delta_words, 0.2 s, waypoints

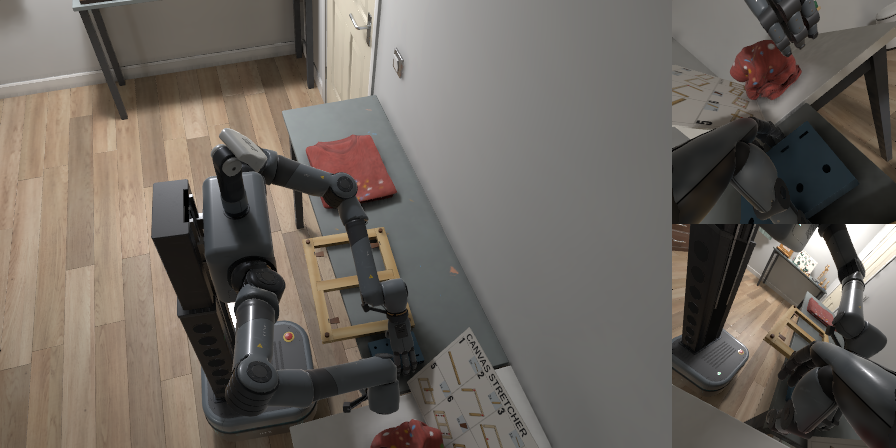R 96 1452 550, 0 100 0, -19 0 98, 44, tips 17 17 123, 26 77 125, 6 77 124, -15 77 121. L 205 1558 690, 1 100 -1, -27 1 96, 96, tips 17 18 119, 30 -111 121, 6 -112 122, -18 -112 118. Base. Camera 1575, 1 79 61, 100 -2 0

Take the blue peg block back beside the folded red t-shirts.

R up 1 away 1 tipaway 0 open 1t500500500i500501500m500500500r500500500 L right 0 tipaway 0t500490504i499510504m500511502r501510503 B500500500
